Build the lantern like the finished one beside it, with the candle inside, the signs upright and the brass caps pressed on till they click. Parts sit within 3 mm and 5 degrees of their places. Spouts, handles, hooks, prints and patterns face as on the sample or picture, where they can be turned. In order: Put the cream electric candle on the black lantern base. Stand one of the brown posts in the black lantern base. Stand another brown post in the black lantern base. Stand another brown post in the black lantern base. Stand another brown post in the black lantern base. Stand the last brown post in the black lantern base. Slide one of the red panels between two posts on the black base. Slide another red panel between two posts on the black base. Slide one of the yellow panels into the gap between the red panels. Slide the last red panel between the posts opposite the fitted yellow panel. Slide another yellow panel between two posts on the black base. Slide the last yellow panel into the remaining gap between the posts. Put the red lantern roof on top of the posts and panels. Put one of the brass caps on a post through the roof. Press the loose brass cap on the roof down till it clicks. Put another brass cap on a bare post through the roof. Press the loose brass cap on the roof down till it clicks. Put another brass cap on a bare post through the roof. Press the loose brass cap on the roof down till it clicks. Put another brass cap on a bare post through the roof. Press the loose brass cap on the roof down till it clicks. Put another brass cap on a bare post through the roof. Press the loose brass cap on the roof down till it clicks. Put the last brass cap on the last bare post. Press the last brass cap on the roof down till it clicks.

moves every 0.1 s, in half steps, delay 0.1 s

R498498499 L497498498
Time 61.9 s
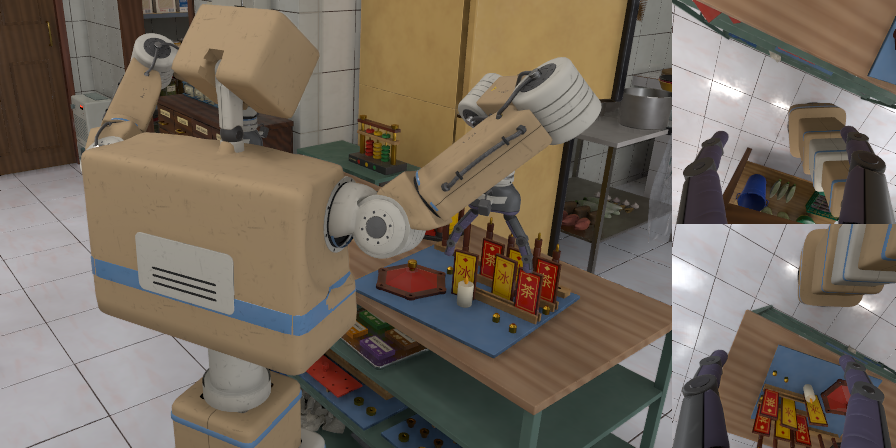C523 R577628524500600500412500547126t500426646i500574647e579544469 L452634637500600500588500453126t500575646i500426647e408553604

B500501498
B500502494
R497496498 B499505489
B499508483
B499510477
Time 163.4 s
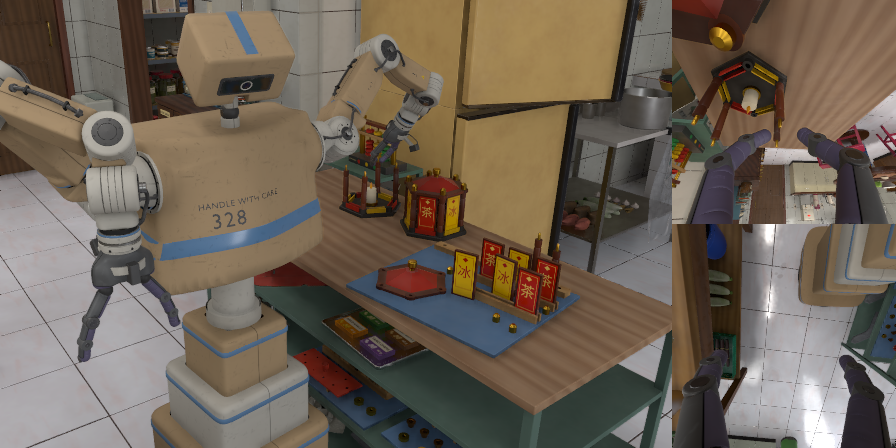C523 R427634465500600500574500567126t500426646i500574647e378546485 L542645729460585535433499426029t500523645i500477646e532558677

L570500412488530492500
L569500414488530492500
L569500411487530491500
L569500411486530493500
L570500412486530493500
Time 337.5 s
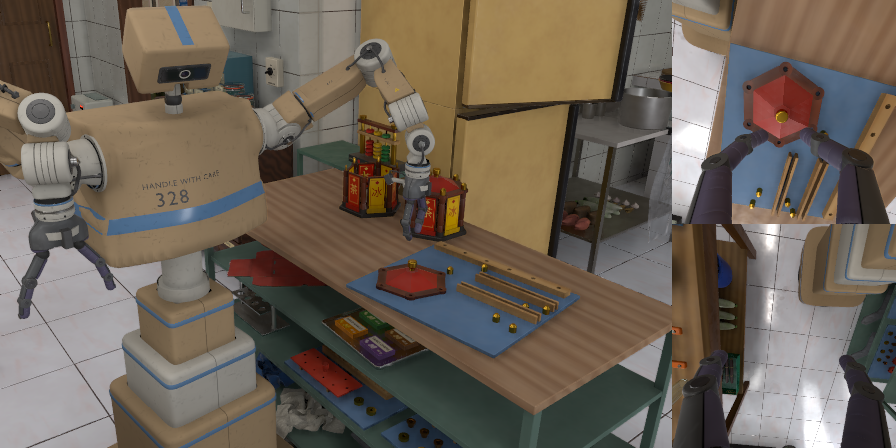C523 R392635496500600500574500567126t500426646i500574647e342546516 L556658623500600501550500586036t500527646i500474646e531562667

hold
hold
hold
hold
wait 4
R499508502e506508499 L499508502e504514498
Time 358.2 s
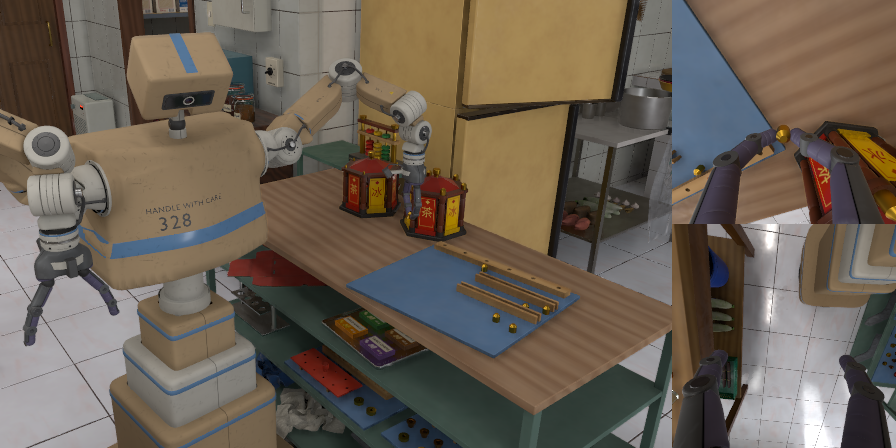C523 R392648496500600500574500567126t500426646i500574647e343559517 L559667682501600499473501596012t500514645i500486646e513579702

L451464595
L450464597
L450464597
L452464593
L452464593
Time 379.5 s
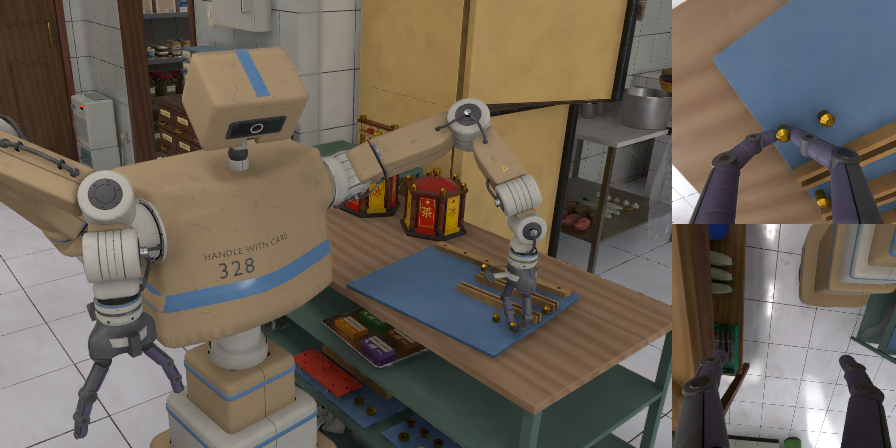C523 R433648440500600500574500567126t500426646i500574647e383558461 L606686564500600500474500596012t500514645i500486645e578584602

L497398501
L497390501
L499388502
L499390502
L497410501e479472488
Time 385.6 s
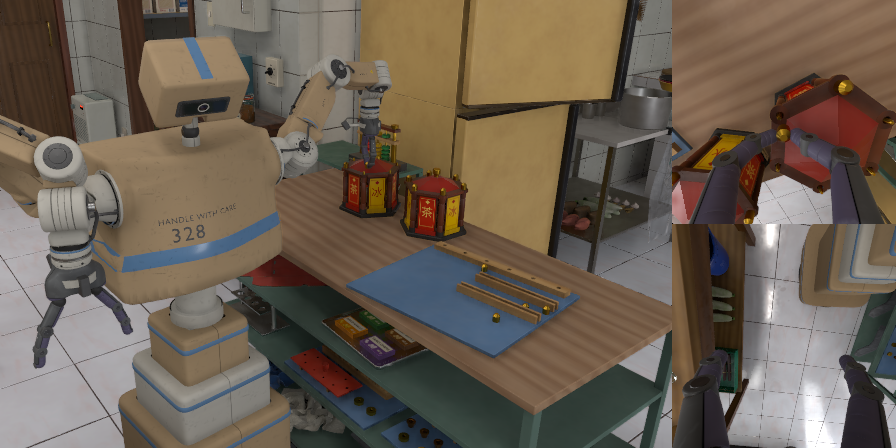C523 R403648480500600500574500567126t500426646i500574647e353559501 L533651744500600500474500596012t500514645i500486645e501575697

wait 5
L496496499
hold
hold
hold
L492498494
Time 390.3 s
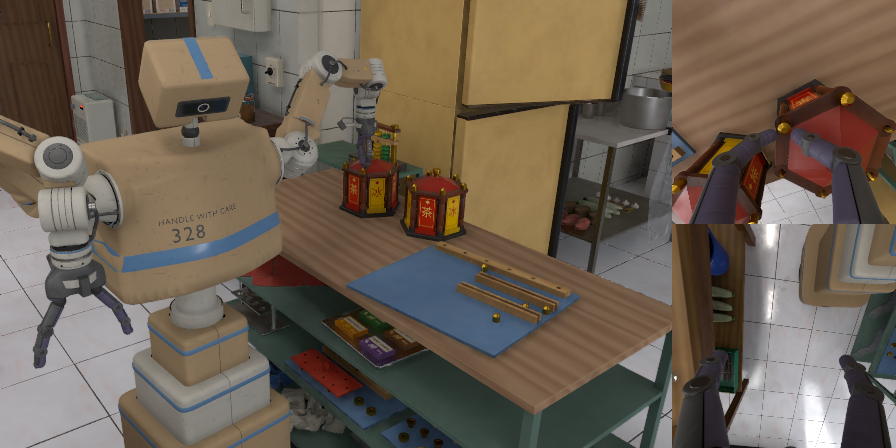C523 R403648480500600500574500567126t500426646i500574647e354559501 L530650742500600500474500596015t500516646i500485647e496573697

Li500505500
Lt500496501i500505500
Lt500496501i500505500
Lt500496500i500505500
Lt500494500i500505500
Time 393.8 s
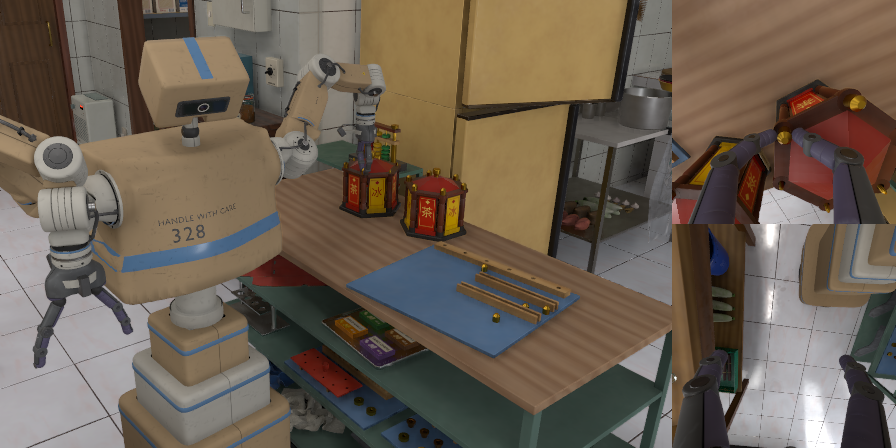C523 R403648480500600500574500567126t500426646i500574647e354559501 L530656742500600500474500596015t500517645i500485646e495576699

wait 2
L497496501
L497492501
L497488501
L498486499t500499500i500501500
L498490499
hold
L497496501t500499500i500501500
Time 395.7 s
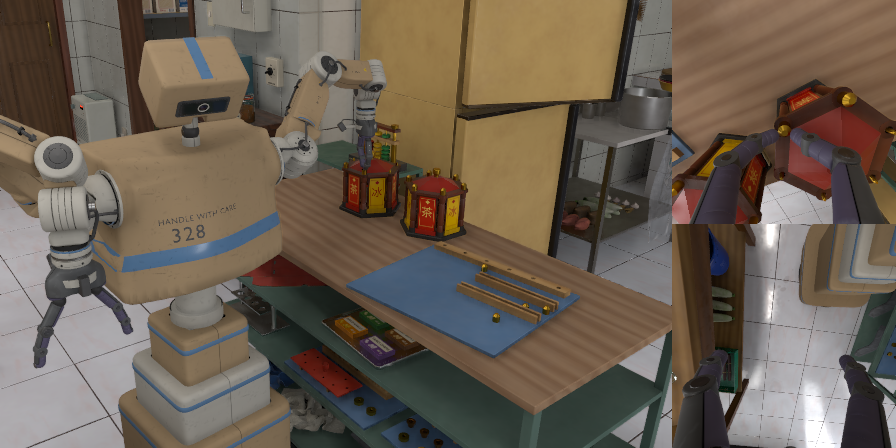C523 R403648481500600500574500567126t500426646i500574647e354559501 L530651742500600500474500596014t500516645i500486646e496574697

L497426501
L498442499
L498468499
L497486501
hold
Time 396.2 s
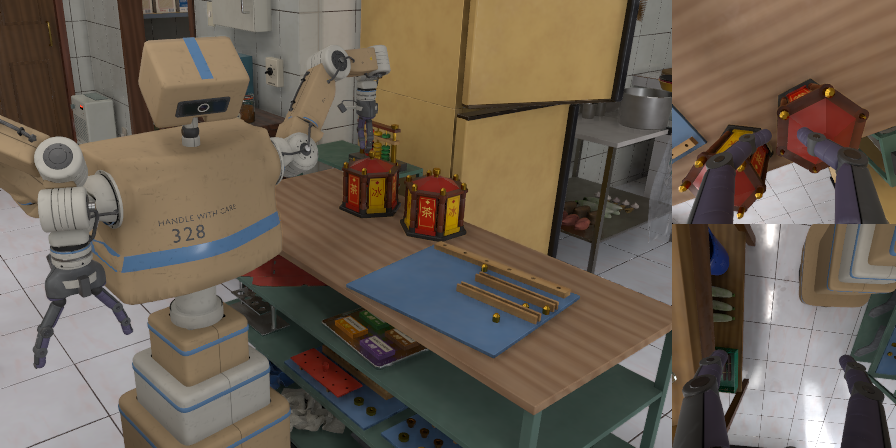C523 R403648480500600500574500567126t500426646i500574647e354559501 L530637742500600500474500596029t500523646i500478647e501568691

hold
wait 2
B506501500
B516503500
B528505500
B536506500
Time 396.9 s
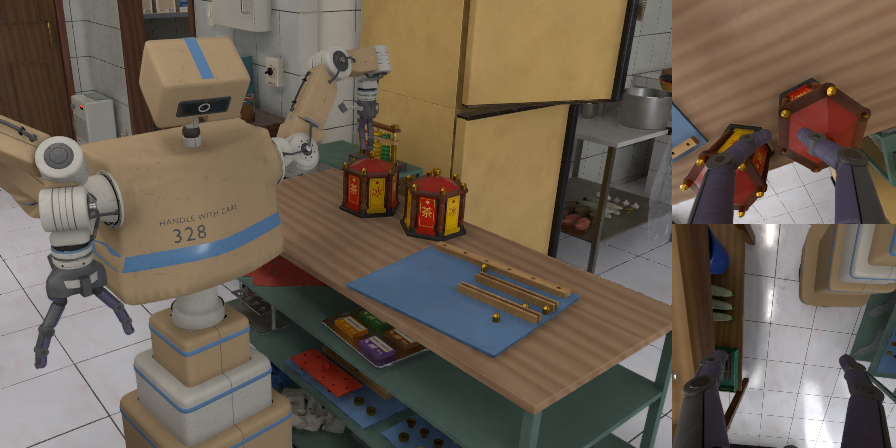C523 R405648479500600500574500567126t500426646i500574647e356559499 L532637741501600500474500596029t500523646i500478647e504568689

L503496495 B542506500
B546507501
B545507501
B542507500
B534506500
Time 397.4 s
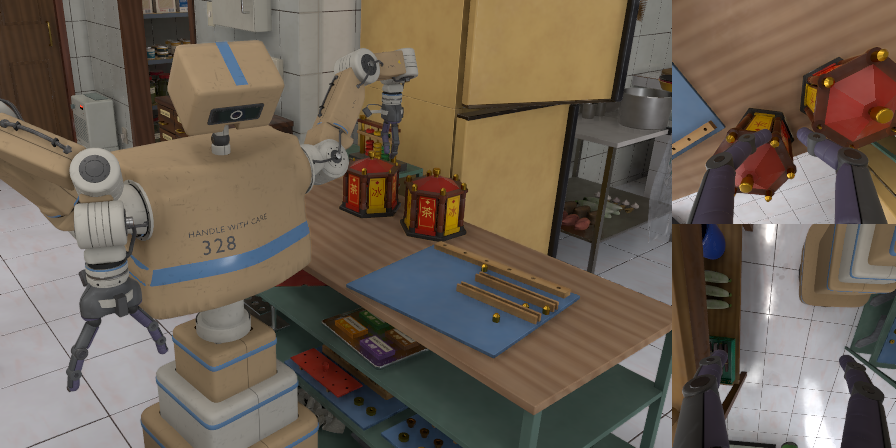C523 R423648464500600500574500567126t500426646i500574647e374559485 L550637726500600500473500596029t500523646i500478647e521568675

B524504500
B513502500
hold
hold
hold
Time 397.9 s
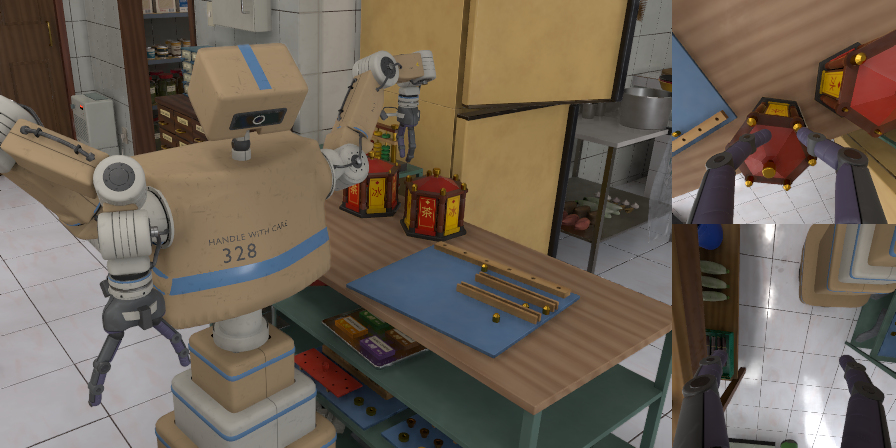C523 R432648457500600500574500567126t500426646i500574647e382559478 L559637719500600500473500596029t500523646i500478647e530568668

hold
hold
hold
hold
L504502486
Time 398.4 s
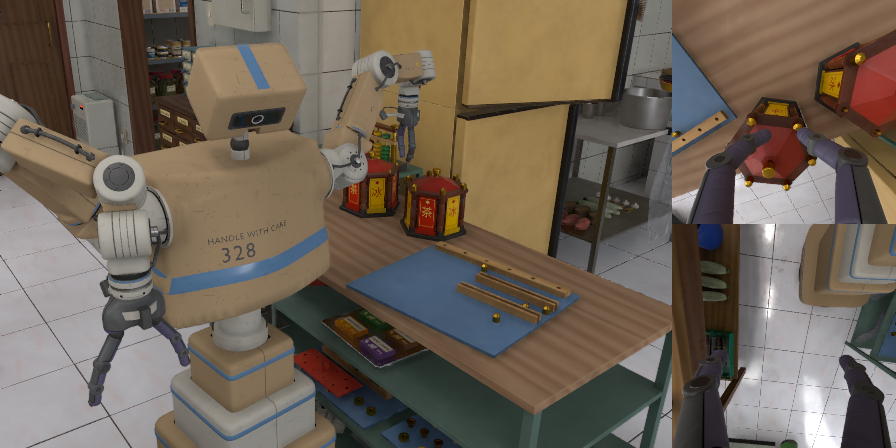C523 R432648457500600500574500567126t500426646i500574647e383559478 L559637719500600500473500596029t500523646i500478647e530568668

L512506467
L523514441
L533520418500502500500
L540522407
L542524405
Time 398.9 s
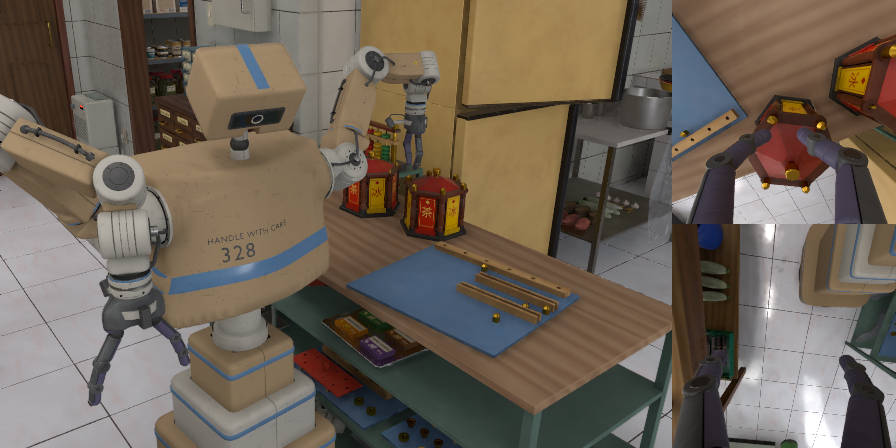C523 R432648457500600500574500567126t500426646i500574647e383559478 L564641707500600501474499597029t500523646i500478647e524566669

L543526403
L540524407498502499500
L541526402
L539526401
L538526403e535506494
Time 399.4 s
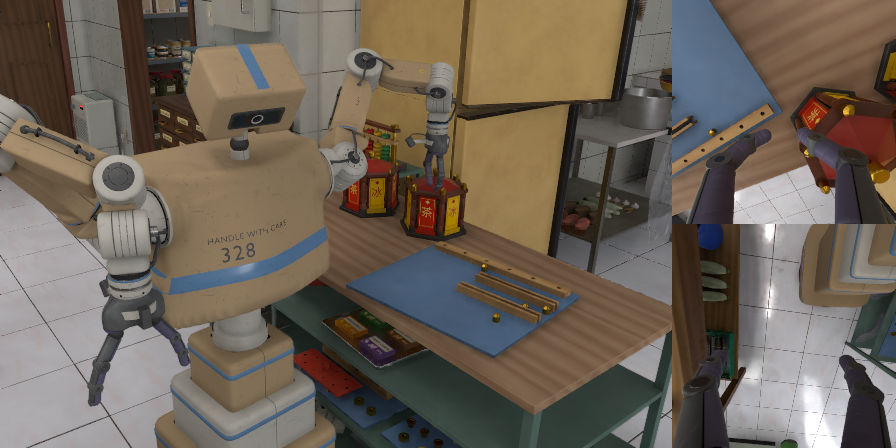C523 R432648457500600500574500567126t500426646i500574647e383559478 L576648681500600501475499597029t500523646i500478647e524569671

L537526402497502501500e540500486
L531524403e545506487
L529526402e551514488
L527526402498502499500
L523524400
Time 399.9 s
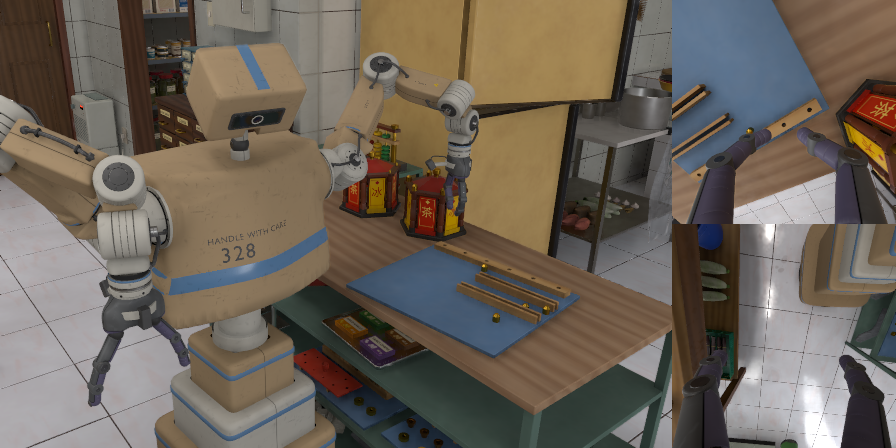C523 R432648457500600500574500567126t500426646i500574647e383559478 L587656655499600501476499597029t500523646i500478647e536571668

L522524399e559510469
L519524400e559504458
L516526397498502499500e562510455
L514526396e564516451
L514524396e563514441
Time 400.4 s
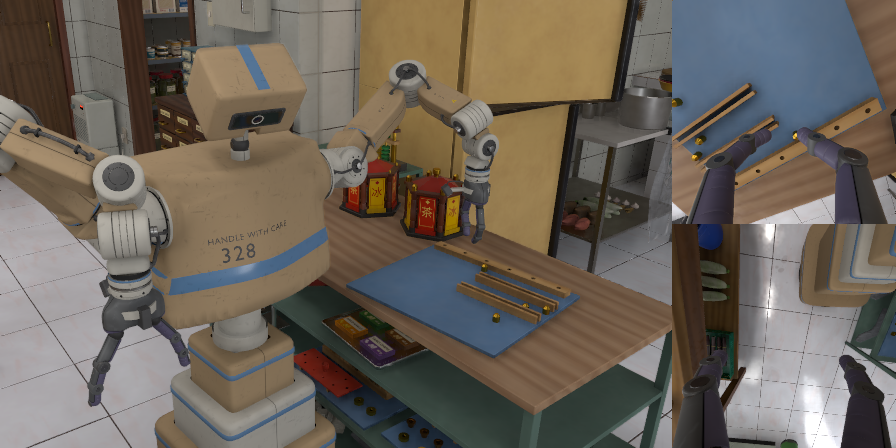C523 R432648457500600500574500567126t500426646i500574647e382559478 L593663627500600501478499597029t500523646i500478647e553574658

L511524397
L509526396498502499500
L508524397
L511524394
L510524398496502499500
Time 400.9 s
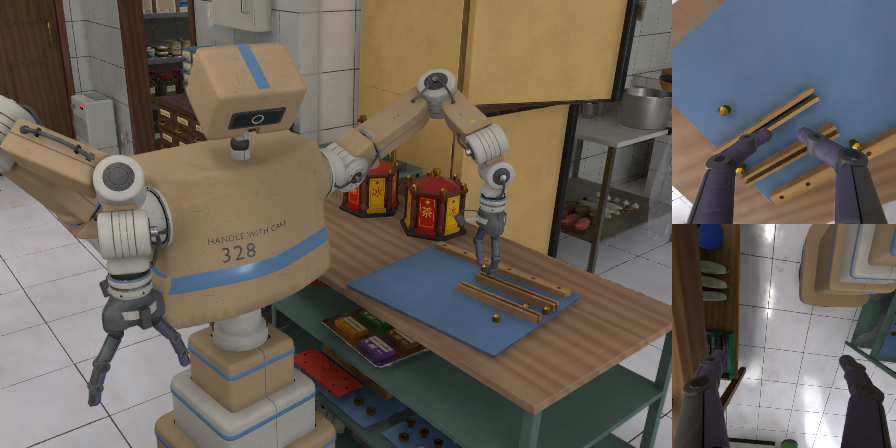C523 R432648457500600500574500567126t500426646i500574647e382558478 L597671599500600502478498598029t500523646i500478647e568575638

L508528405
L507532418498502499500
L504532450
L503528478
L502514497
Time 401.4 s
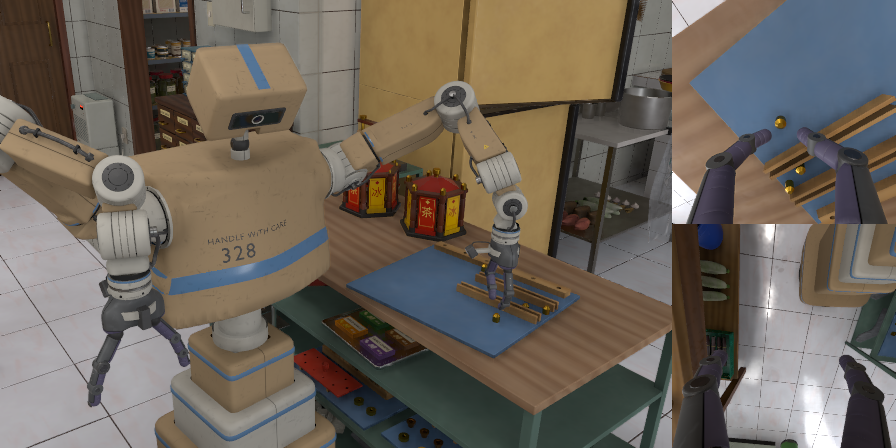C523 R432648457500600500574500567126t500426646i500574647e382558478 L599680576500600501479499598029t500523646i500478647e574579616

hold
L499498502
hold
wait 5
L501496503
hold
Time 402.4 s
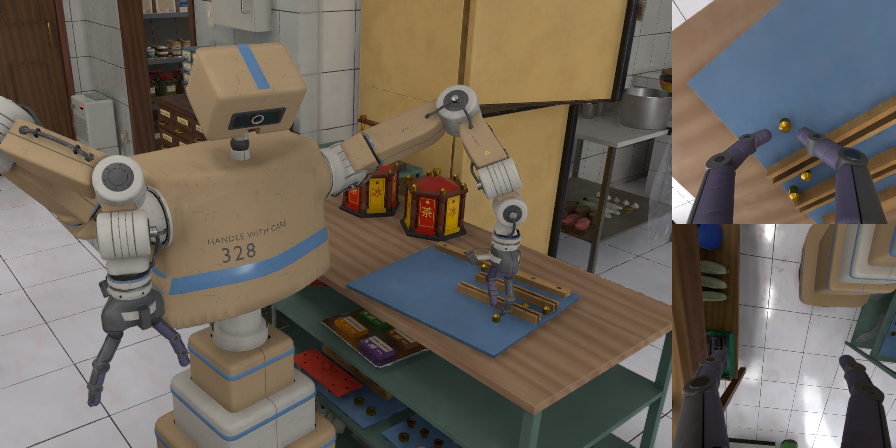C523 R432648457500600500574500567126t500426646i500574647e382559478 L599682575500600500480500598029t500523646i500478647e575580615

L499498502
hold
hold
L499510502
L498522503
L498528503
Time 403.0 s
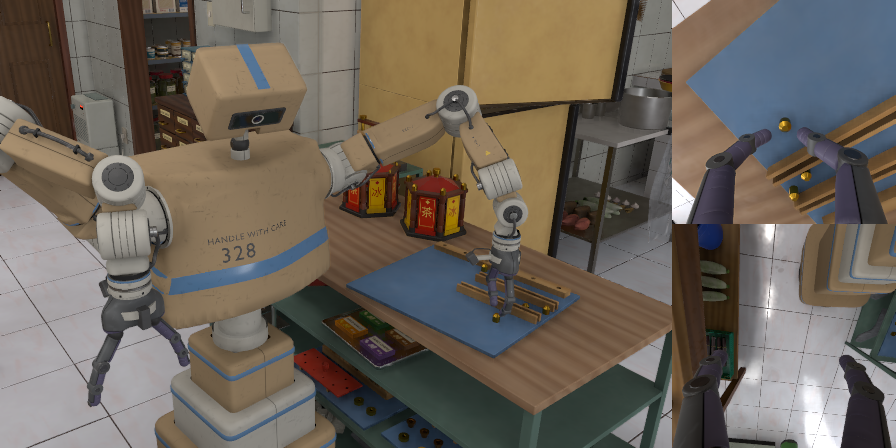C523 R432648457500600500574500567126t500426646i500574647e382558478 L599683575500600500480500598029t500523646i500478647e575581615

L497526501
L497516501
hold
hold
hold
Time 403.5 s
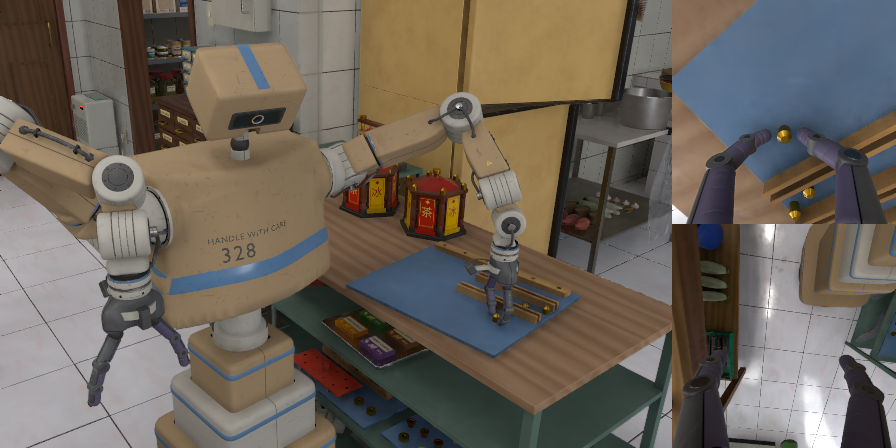C523 R432648457500600500574500567126t500426646i500574647e382559478 L599689575500600500480500598029t500523646i500478647e577584614

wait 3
Lt500494500i500506500
hold
Lt500494500
Lt500494500i500506500
Lt500498499i500503499
Lt500495498i500508497
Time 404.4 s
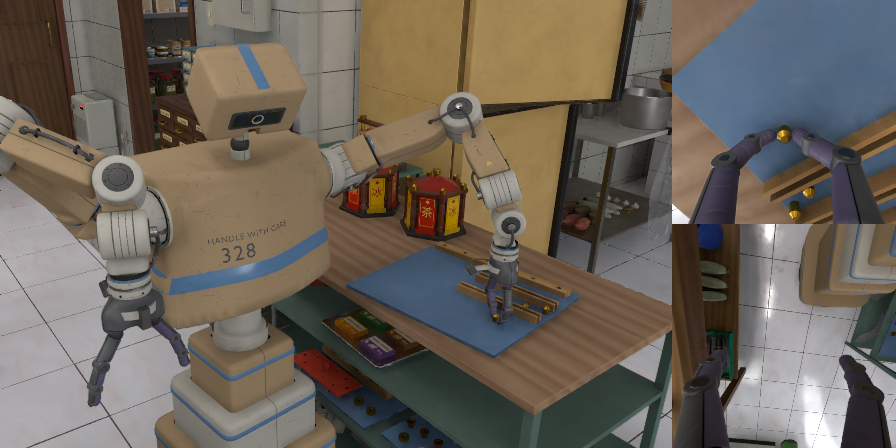C523 R432648457500600500574500567126t500426646i500574647e382559478 L599689575500600500480500598016t500517646i500484647e577584614

Lt500492497i500512495
Lt500491497i500513495
L499488502
L499472502
L499446502
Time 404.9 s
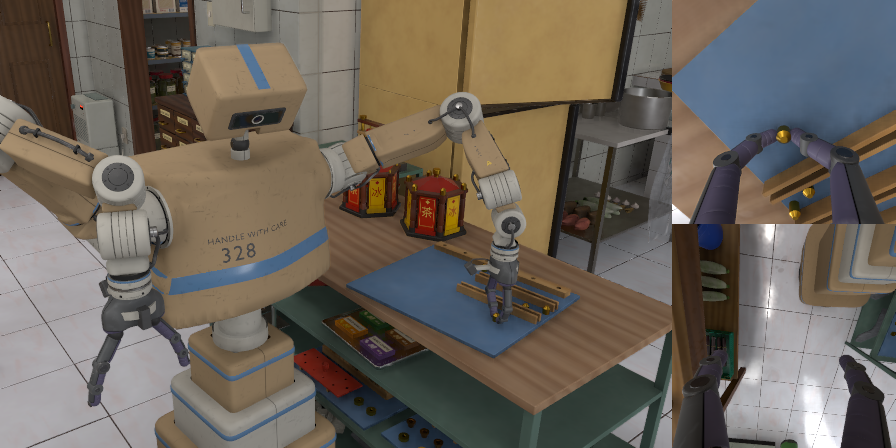C523 R432648457500600500574500567126t500426646i500574647e382559478 L599688575500600500480500598012t500514646i500486646e577583614

L497418501
L497398501e475458519
L496390502e476462518
L499390502e474462509
L500392500e476464501
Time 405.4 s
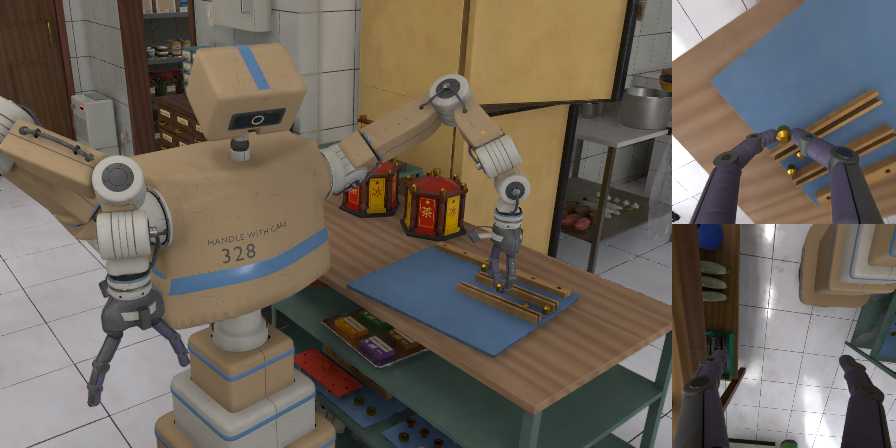C523 R432648457500600500574500567126t500426646i500574647e382559478 L599667575501600500480500598012t500514646i500486646e571574619

L497410501e478470493
L497434501
L497462501
L499484502
hold
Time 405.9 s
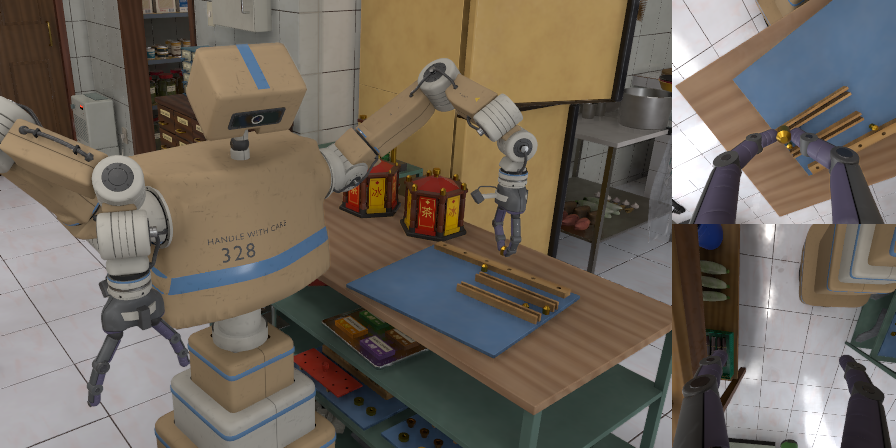C523 R432648457500600500574500567126t500426646i500574647e382558478 L599646575500600500480500598012t500514646i500486646e566566619

L499498502
hold
hold
B497500500
B488501500
B475502500
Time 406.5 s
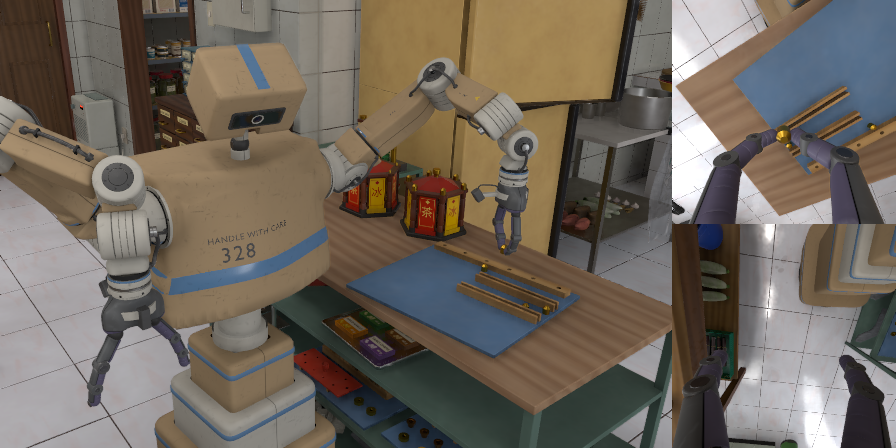C523 R432648457500600500574500567126t500426646i500574647e382559478 L599646575500600500480500598012t500514646i500486646e565566619

B462503500
B452504500
B443505501
B440505501
B437505500
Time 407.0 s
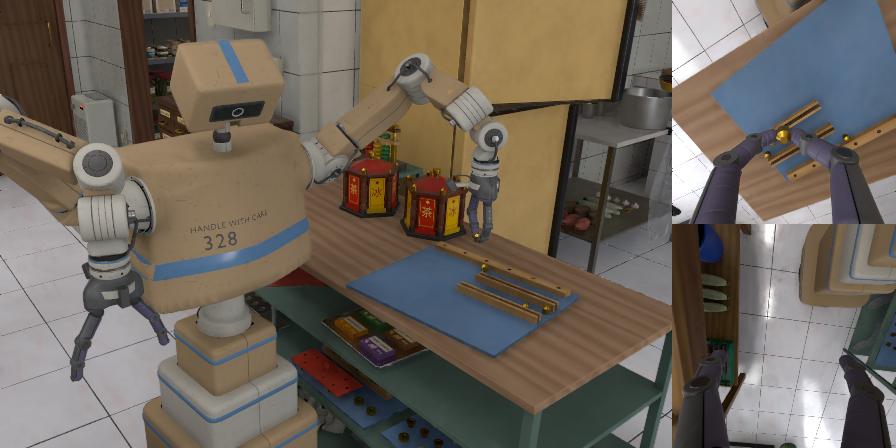C523 R419648475500600500574500567126t500426646i500574647e368559495 L585646593500600500480500598012t500514646i500486646e552566637

B439505500
B443505500
B451504500
B461503500
B473502501
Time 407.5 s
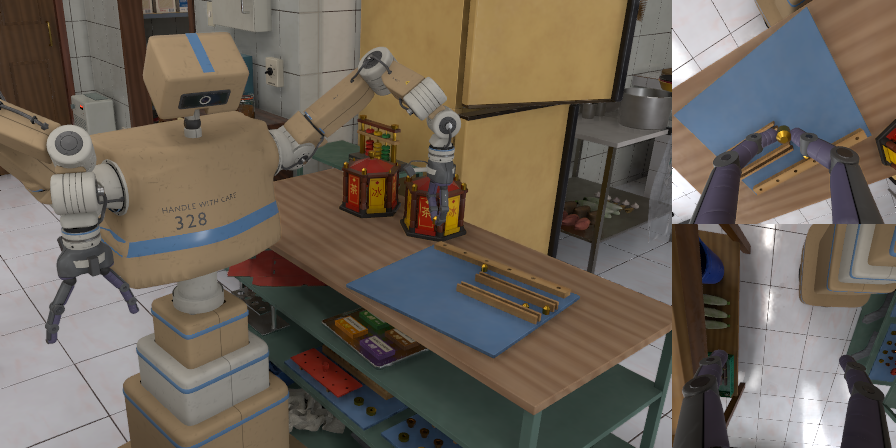C523 R399648500500600500574500567126t500426646i500574647e350558520 L566646618500600500480500598012t500514646i500486646e533566661

B486501501
hold
hold
hold
hold
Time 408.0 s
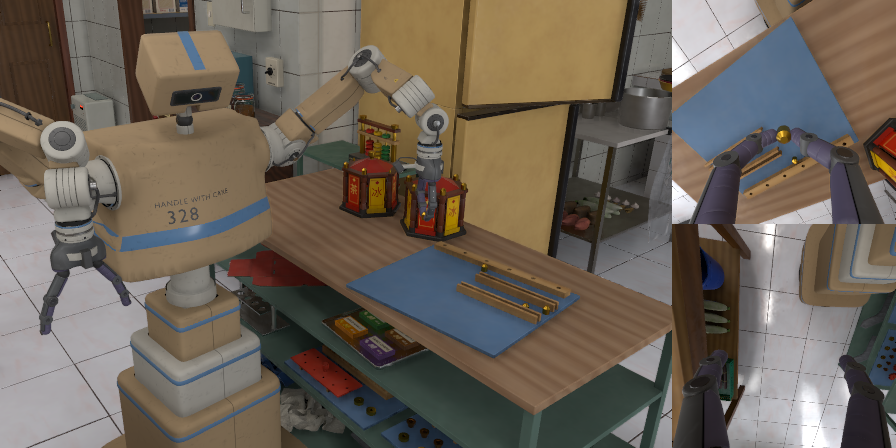C523 R396648505500600500574500567126t500426646i500574647e346558526 L562646624500600500479500598012t500514646i500486646e528566667

L496496507
L497496519
L496494538
L494492570e488496554
L493490597e476492573
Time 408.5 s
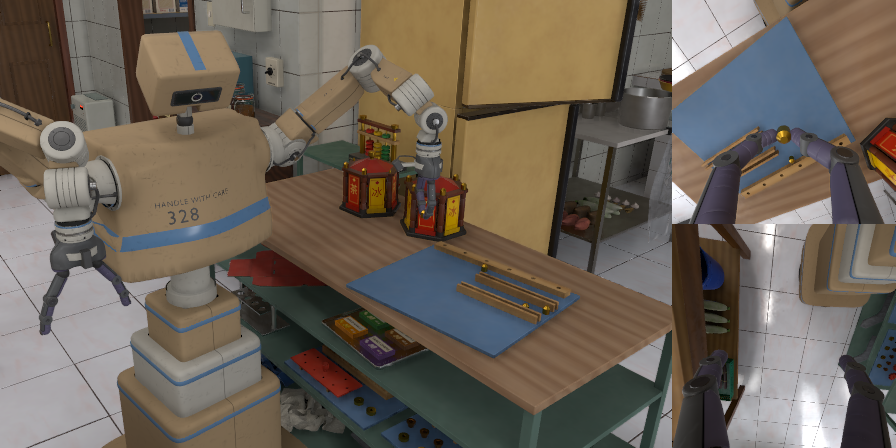C523 R395648505500600500574500567126t500426646i500574647e345559526 L562646628500600500479500598012t500514646i500486646e528566671

L492488613e466488576
L491488614e461492573
L491488614e457490565
L491490611e456492555
L491488614e450486546
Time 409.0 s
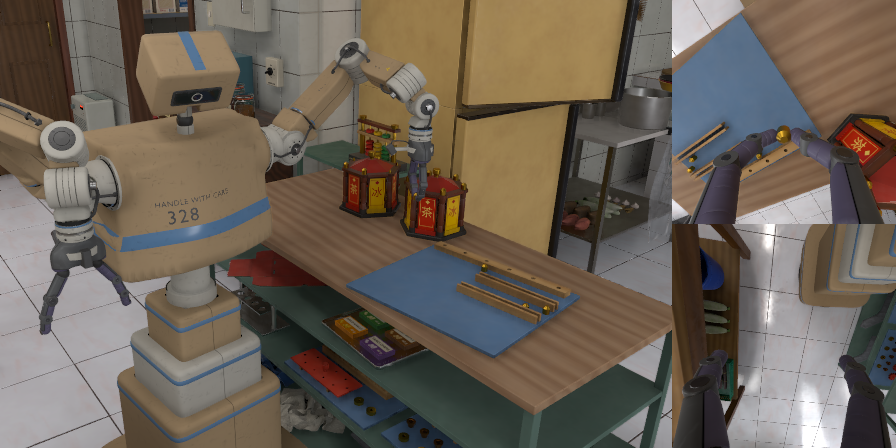C523 R395648505500600500574500567126t500426646i500574647e345559526 L560644656500600499480501598012t500514646i500486646e518564692

L490488616e450488539
L488486615
L486486615
L482486613
L480486609
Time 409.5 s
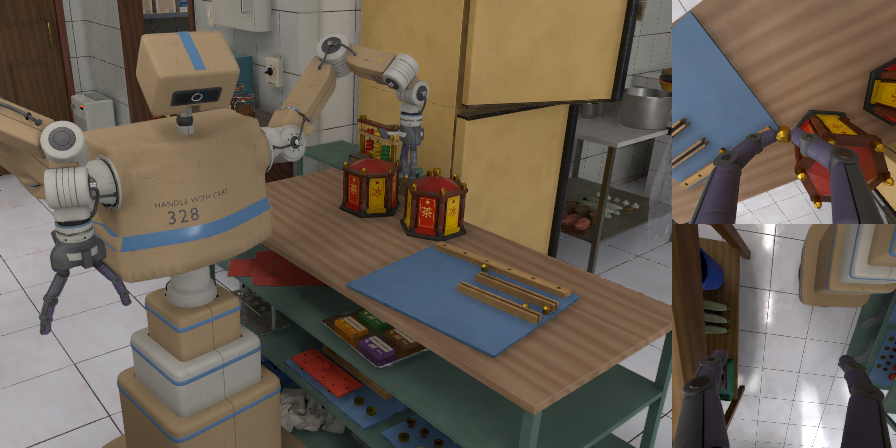C523 R395648505500600500574500567126t500426646i500574647e346559526 L557641686500600499480501598012t500514646i500486646e505563705

L478486613
L475486613
L472486611
L467486610503500499500
L466486609
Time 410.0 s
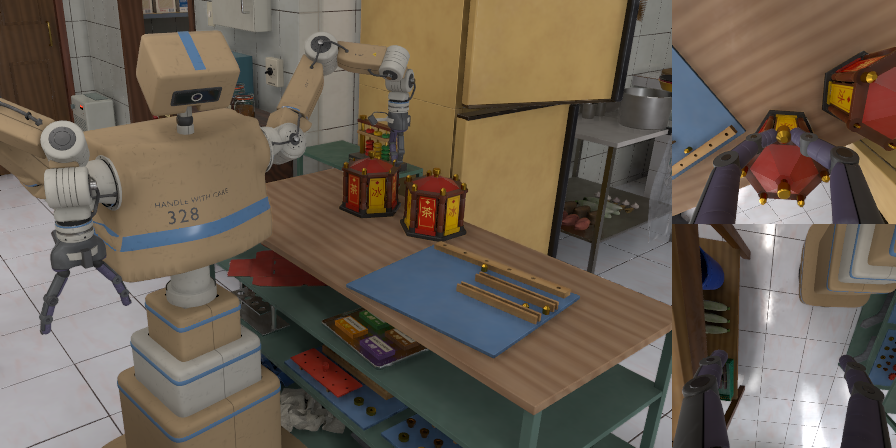C523 R395648505500600500574500567126t500426646i500574647e346559526 L551639715500600499480501598012t500514646i500486646e496563710

L464486608
L462484607
L458484607
L456486610
L458486607
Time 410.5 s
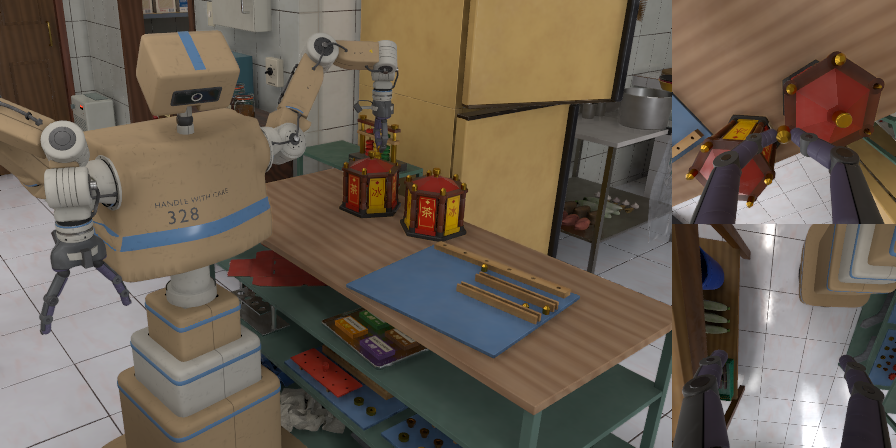C523 R395648505500600500574500567126t500426646i500574647e346559526 L541637744500600499480501598012t500514646i500486646e495564712

L460488608
L461494602
L466508588
L470524574
L477544552
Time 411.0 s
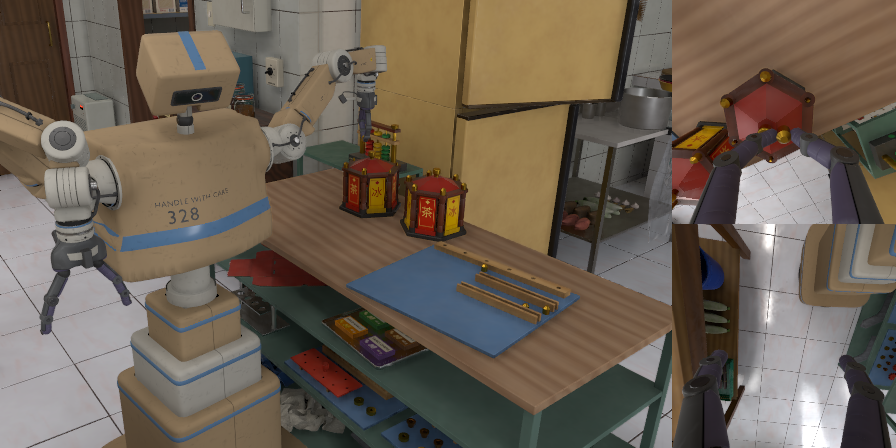C523 R396648505500600500574500567126t500426646i500574647e346559525 L530637771500600499480501598012t500514646i500486646e504574716

L486558536
L492554519
L496540509
L498520503
Lt500491496i500511496
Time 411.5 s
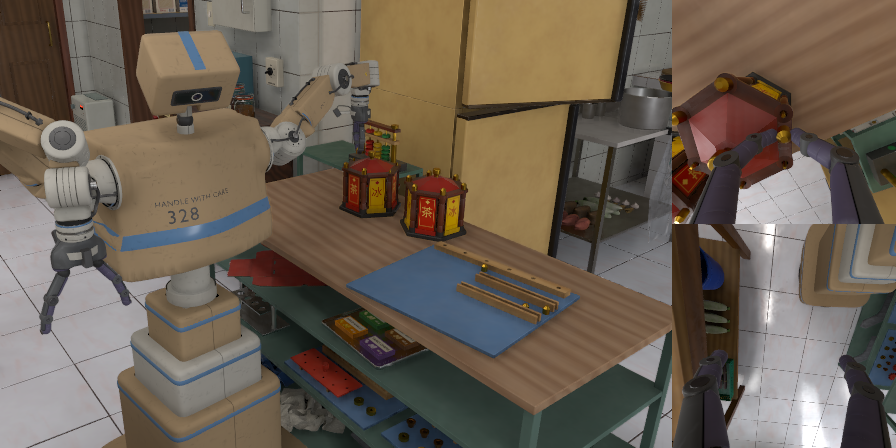C523 R395648505500600500574500567126t500426646i500574647e346559525 L527651779500600500480500598012t500514646i500486646e503583722

hold
hold
hold
hold
hold
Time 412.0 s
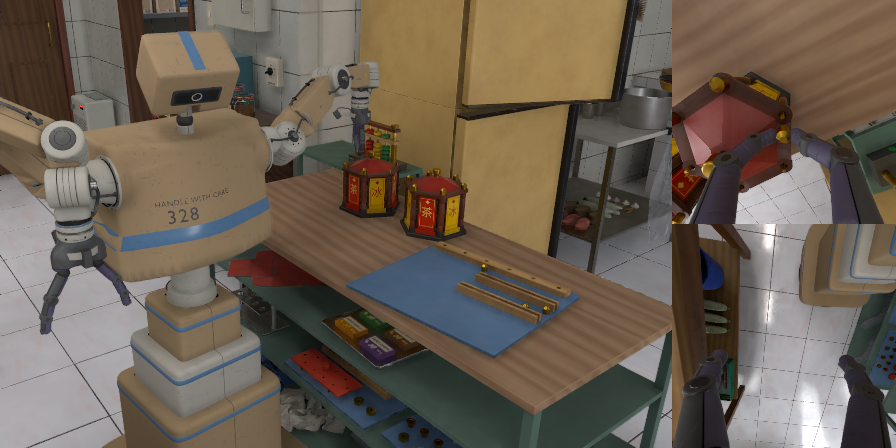C523 R395648505500600500574500567126t500426646i500574647e346559525 L527651779500600500480500598011t500514645i500486646e503584722

hold
hold
L496498499
hold
L497496498
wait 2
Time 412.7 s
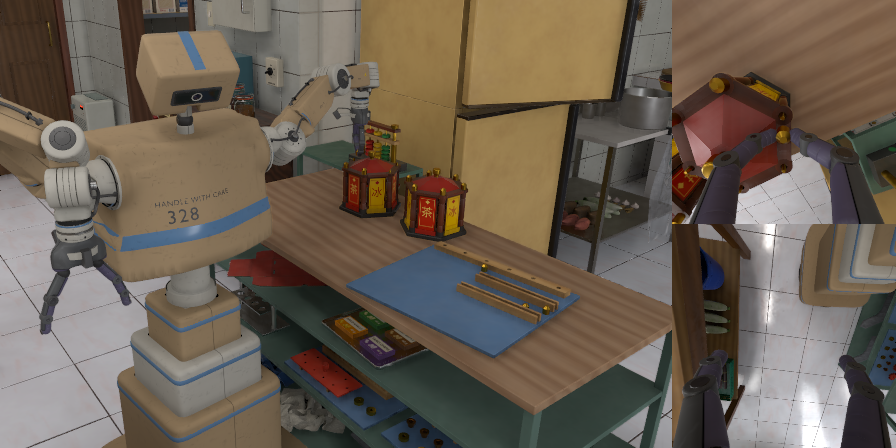C523 R395648505500600500574500567126t500426646i500574647e346559525 L527651779500600500480500598011t500514645i500486646e503583722

L489498498
L483498496
L479498496
L482498495
L488500497
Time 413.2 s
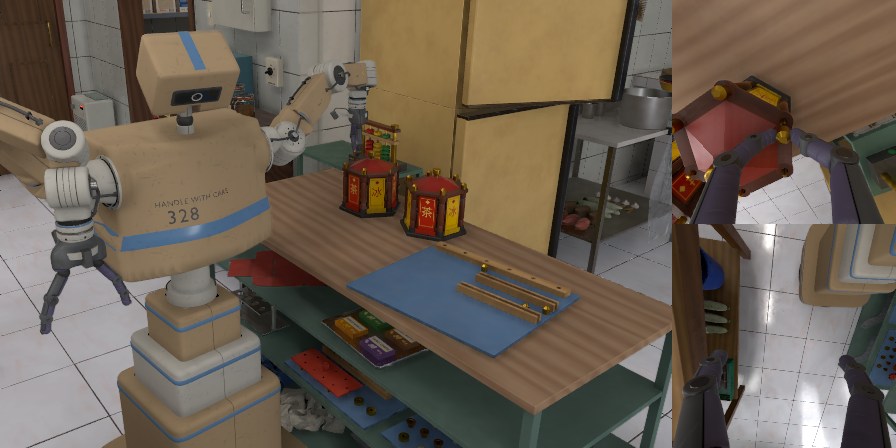C523 R395648505500600500574500567126t500426646i500574647e346559525 L524652778500600500480500598011t500514645i500486646e500581722

L494502498
L497502501
L498504499
L498508499
L497510501
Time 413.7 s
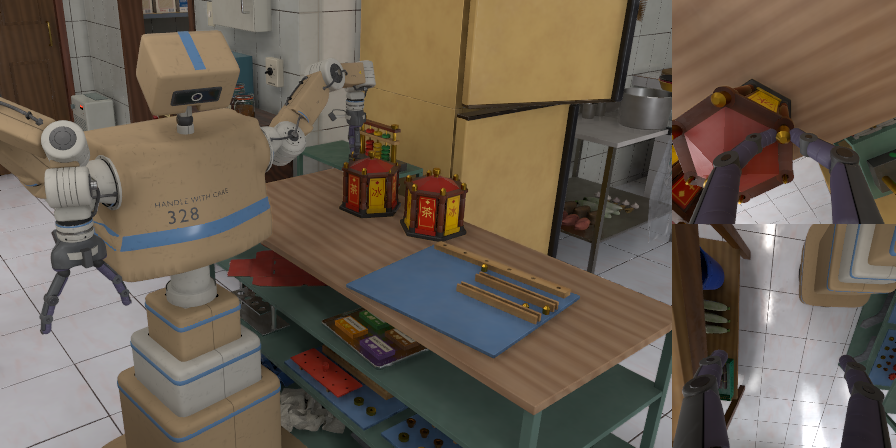C523 R395648505500600500574500567126t500426646i500574647e346559525 L523653778500600500480500598011t500514645i500486646e498581723

L497508501
hold
hold
hold
hold
